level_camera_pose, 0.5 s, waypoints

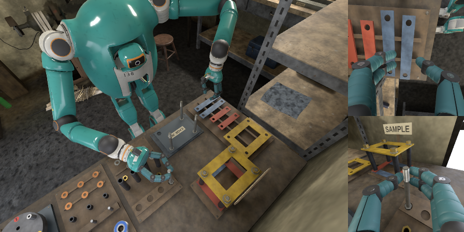R -49 586 197, 91 19 -37, -37 0 -93, 8, tips 0 -13 146, 12 13 147, -12 13 147. L 150 626 603, -9 99 -12, -62 4 78, 36, tips 0 27 146, 12 -26 147, -12 -26 147. Base. Camera 705, -4 80 60, 100 5 0
R488647299591519463463500407008t500500500i500500500m500500500 L537656401491599488438504578036t500500500i500500500m500500500 B500500500

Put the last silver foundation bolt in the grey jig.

R488643299591519463463500407000t500510495i500493497m500492497 Lt500500499
